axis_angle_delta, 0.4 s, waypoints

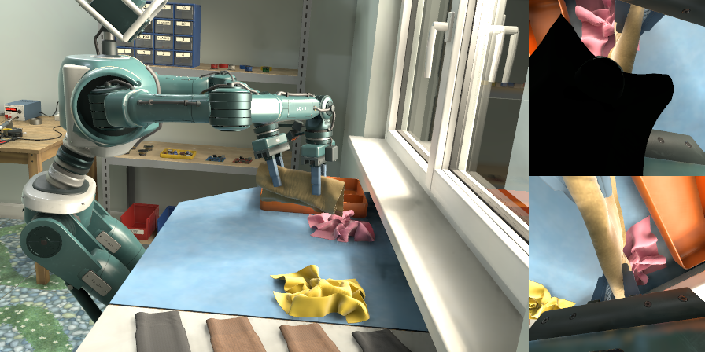R 558 -250 853, 8 -6 -99, 65 76 1, 19. L 471 -178 852, 26 -23 -94, -66 -75 1, 20. Base. Camera 147 -1454 1242, 21 94 -28, 98 -20 6

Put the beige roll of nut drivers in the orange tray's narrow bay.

right position: 3.3 2.7 -0.1; rotation: 0.00 -0.03 1.00 12.4; gripper: 0.9
left position: 1.7 0.7 -0.1; rotation: -0.01 0.00 1.00 12.9; gripper: 1.1
base: 0.0 0.0 0.0
